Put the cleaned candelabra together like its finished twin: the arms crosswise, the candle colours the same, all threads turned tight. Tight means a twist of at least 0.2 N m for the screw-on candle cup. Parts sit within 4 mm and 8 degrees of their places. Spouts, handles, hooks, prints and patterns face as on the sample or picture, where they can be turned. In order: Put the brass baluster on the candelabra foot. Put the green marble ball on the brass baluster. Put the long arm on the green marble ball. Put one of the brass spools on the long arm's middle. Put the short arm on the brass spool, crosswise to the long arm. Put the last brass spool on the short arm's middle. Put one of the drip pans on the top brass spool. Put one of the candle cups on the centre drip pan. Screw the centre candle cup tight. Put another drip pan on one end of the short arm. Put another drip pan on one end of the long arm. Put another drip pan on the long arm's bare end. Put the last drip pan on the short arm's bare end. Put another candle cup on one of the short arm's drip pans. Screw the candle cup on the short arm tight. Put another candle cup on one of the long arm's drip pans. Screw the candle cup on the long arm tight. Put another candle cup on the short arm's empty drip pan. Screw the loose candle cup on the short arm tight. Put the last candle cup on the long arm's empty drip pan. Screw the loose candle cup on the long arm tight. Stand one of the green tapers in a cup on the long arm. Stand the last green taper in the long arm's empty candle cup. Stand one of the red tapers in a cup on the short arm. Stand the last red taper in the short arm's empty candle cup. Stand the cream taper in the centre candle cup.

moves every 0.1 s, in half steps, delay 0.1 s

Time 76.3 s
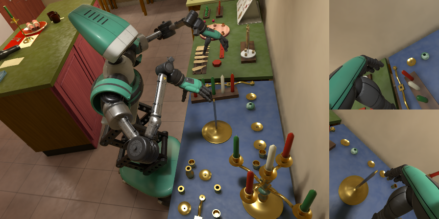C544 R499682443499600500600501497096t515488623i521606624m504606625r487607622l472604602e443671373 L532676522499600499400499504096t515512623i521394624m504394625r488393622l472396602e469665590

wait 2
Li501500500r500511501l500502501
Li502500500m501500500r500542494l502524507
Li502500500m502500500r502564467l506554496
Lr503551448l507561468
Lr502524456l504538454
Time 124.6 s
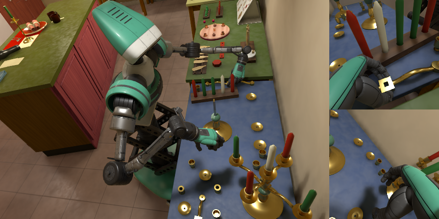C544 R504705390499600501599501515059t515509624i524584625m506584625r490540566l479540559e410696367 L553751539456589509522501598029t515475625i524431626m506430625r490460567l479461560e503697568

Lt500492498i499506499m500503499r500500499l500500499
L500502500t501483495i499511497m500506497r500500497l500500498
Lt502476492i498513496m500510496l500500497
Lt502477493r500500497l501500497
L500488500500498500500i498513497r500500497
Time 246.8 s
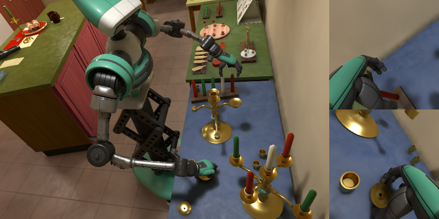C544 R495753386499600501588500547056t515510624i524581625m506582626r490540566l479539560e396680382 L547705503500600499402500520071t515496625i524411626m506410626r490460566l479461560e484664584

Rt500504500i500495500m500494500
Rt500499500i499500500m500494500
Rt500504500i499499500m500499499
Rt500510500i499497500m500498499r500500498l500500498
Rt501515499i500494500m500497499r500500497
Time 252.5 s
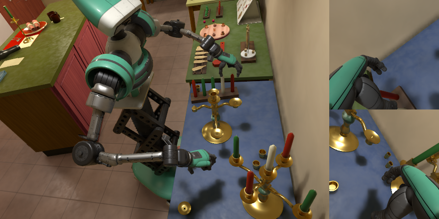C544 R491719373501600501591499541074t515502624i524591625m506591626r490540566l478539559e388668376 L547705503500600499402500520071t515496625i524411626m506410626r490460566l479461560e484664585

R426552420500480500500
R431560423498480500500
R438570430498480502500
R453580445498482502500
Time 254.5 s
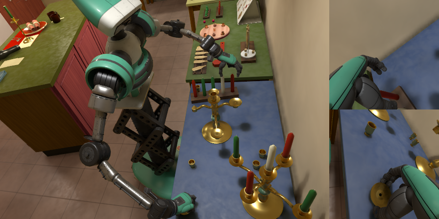C544 R467753349499600501578500562053t515512624i524580625m506580625r490540566l479539560e392675380 L547705503500600499402500520071t515496625i524411626m506410626r490460566l479461560e484664584

Rt501509499i500497499m500498499r500500498l500500498
Rt501513499i499495500m500495499r500500497
Ri499494500l501500497
Rt500512499i499493500m500493499r500500497
Rt500511499r500500497l501501497
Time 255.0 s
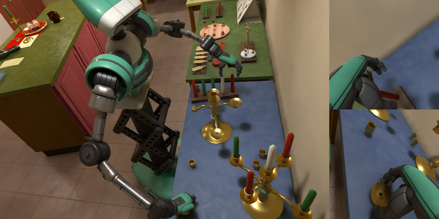C544 R467753349499600501578500562051t515514624i524580625m506580625r490540563l479539557e392675380 L547705503500600499402500520071t515496625i524411626m506410626r490460566l479461560e484664584

Rm500494499
Rt500510499i500495499m500495499r500500497l500500498
R500496500t500509499l500500498
R500482500500498500500m500496499r500501497l500500498
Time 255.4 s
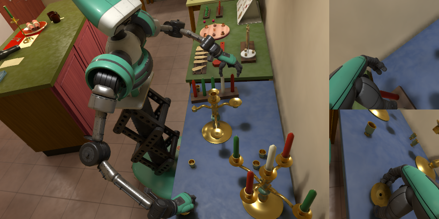C544 R467753349499600501578500562051t515514624i524580625m506580625r491540560l479540554e392675380 L547705503500600499402500520071t515496625i524411626m506410626r490460566l479461560e484664584

R501462506i499496500l500501498
R506438519500494500500t501508499
R509424539500490500500r499501499e470470489
R513418561500486500500l500501499
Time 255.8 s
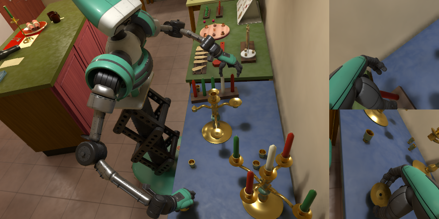C544 R468744351499600501577500564051t515514624i524580625m506580625r491541557l479541552e389673379 L547705502500600499402500520071t515496625i524411626m506410626r490460566l479461560e484664584

R516420576500486502500
R520424588502486502500
R521432592502486500500t500508500r500501500
R521440596502486500500l500500501
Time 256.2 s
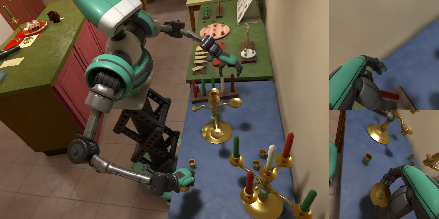C544 R471729366498600501570501571051t515514624i524580625m506580625r490542557l478542551e383668378 L547704503500600499402500520071t515496625i524411626m506410626r490460566l479461560e484664584

R522442598502486500500
R520446600502486502500
R522448600502486500500e513486483
R523450602502486500500
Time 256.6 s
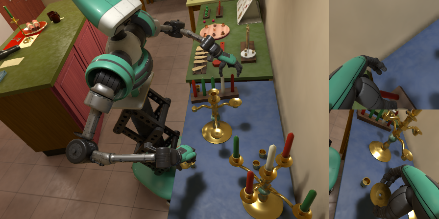C544 R476717386498600501563501578051t515513625i524580625m506580625r490542557l478542552e383667378 L547705503500600499402500520071t515496625i524411626m506410626r490460566l479461560e484664584

R523452602502486500500
R523452602502486500500
R525452601502486500500
R525454603502486500500
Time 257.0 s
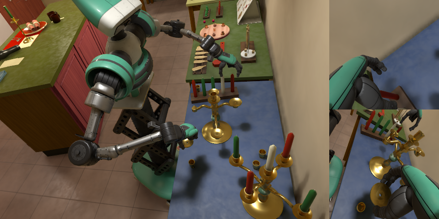C544 R482707406498600501555500584051t515513625i524580625m506580625r490542557l478542552e389663372 L547705503500600499402500520071t515496625i524411626m506410626r490460566l479461560e484664584

R525456603502488500500
R524458599500488500500e583486475
R523458595502488500500e586518494
R526458597502488498500e595552517
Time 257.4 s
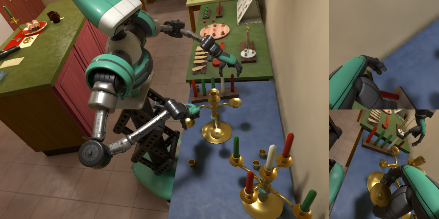C544 R487699426498600500547501588051t515513625i524580625m506580625r490542557l478542552e403658365 L547704503500600499402500520071t515496625i524411626m506410626r490460566l479461560e484664584

R526462601502488500500e602570536
R526472597502488500500
R523484583502490500500
R514494552502494498500
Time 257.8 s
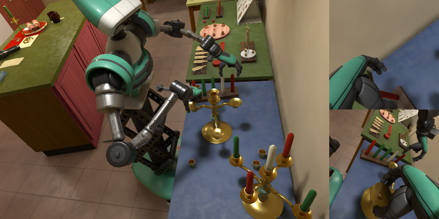C544 R492692446498600501539500592051t515513625i524580625m506580625r490542557l478542552e423670371 L547704502500600499402500520071t515496625i524411626m506410626r490460566l479461560e484664584

R504496522
hold
hold
hold
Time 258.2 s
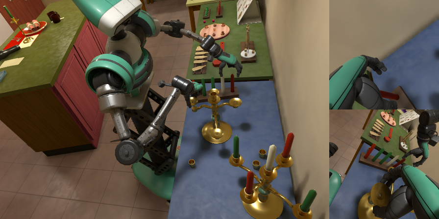C544 R493691451499600501537499593051t515513625i524580625m506580625r490542557l478542552e429673375 L547705502500600499402500520071t515496625i524411626m506410626r490460566l479461560e484664584

R506512499501498504500
R512524498501498506500
R510528498
R504526499
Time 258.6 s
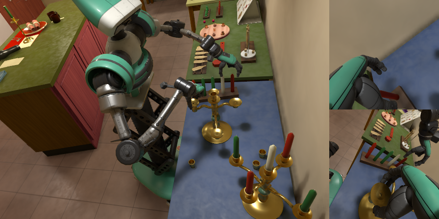C544 R494695450496600502536500593051t515513625i524580625m506580625r490542557l478542552e429674375 L547705503500600499402500520071t515496625i524411626m506410626r490460566l479461560e484664584

R500526500
R500526500
R500518500
hold
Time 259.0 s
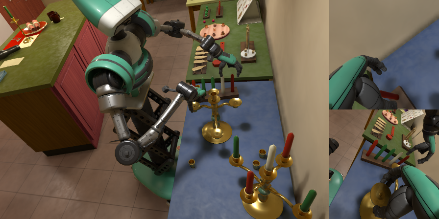C544 R495700450496600502536500593051t515513625i524580625m506580625r490542557l478542552e428675376 L547705503500600499402500520071t515496625i524411626m506410626r490460566l479461560e484664584

hold
hold
Rt499504500i500498500m500498500 L502496532500490500500t500495500i500504500m500505500
Rt500501500i500499500m500499500 L500496565500478500500t500489500i500509500m500511500
Rt500499500i500501500m500501500 L486504592500468500500t500489500i500510500m500512500
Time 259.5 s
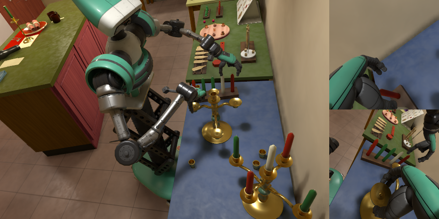C544 R495700450496600502536500593052t515513625i524580625m506580625r490542557l478542552e427675376 L547704506500600499401500516066t515494625i524413626m506412626r490460566l479461560e483664585

R500496500t500498500i500502500m500502500 L467516596498464500500t500499500i500499500m500501499
R500484500t500498500i500503500m500503500 L445532587500462500500t500495500i499502500m500503499r500500498l500500499
R499470494t500497500i500503500m500503500 L425544569500462502500t500498500i500504500r500500501l501500500
R493462473500506500500t500493500i500507500m500507500r500498502l500500502 L413554548500462502500i500503500m500504500r500500501
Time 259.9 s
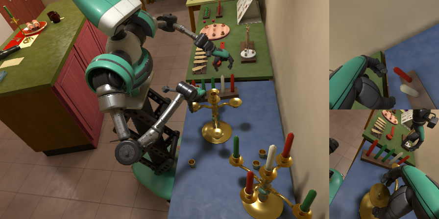C544 R495698450496600502536500593056t515511625i524582625m506582625r490542557l478542552e428675375 L540709524500600499400500491052t515486625i524418626m506420625r490460565l478461559e474658597

R490464443500512500500r500499504l501497503 L409558535500462502500m500501500r500500501
R485478417500516500500l501498504 L405562525502462500500t500495499i500502499m500503499r500500499l500500499
R482494404500516498500r500500502l500499502 L404564521502462500500t500499500m500501500r500500499l499500500
R481508398498516498500r500500502l500500502e409426458 L406566519500462502500t500497500i500503500m500502500l500500499e478520500
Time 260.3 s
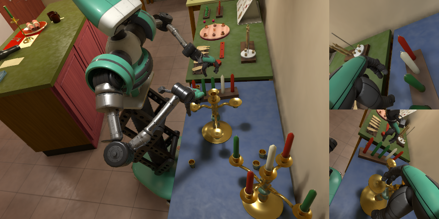C544 R493693438497600502544499590069t515505625i524588626m506588625r490541561l479539556e421668370 L522720532500600499406500465045t515483624i524422625m506423625r490460566l479461559e466657602

R481514398498516498500r500500502l500500502e412436473 L410568518500462502500t500502500i500500501m500499500r500500501l500500501e481526495
R484518399498516500500r500500502e417486503 L426570516500466502500t500501500i500499500m500499500
R485520397500516500500r500500502l500500502e423524524 L441568513500470502500
R483524395500518500500r500500502 L467544508500480500500
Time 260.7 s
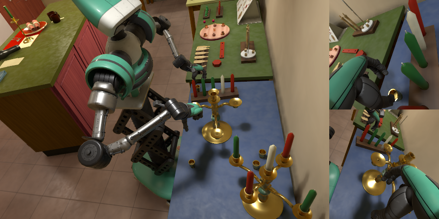C544 R489696417498600502554499584069t515504625i524589626m506589625r490541563l478539558e404657365 L505734535500600499418499443046t515483624i524423626m506423625r490460566l478461560e461662601

R483530397498518500500r500500502
R485538409496516499500l501500501 L498500500
R489542429498514498500r500499501 Li500501500
R492530459498510500500
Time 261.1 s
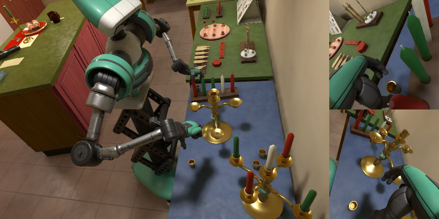C544 R485702398500600502564499577069t515504625i524589626m506589625r490541565l478539559e391664372 L502738536500600499422499438046t515483624i524422625m506423625r490460566l478461560e459665600

R497512484
hold
hold
hold
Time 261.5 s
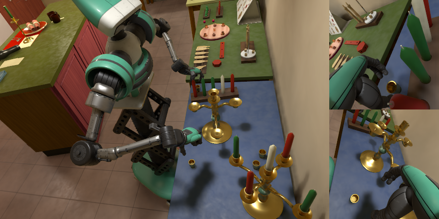C544 R484705394499600501566500575069t515504625i524589625m506589625r490540566l479539559e389666374 L502738536500600499422499438046t515484624i524423625m506423625r490460566l478461560e459665600

R500500500
L500510500t500495500i500505500m500504500
L500530500502500502500
L500542500t500495500i500505500m500504500
L500542502t500496500i500504500m500504500
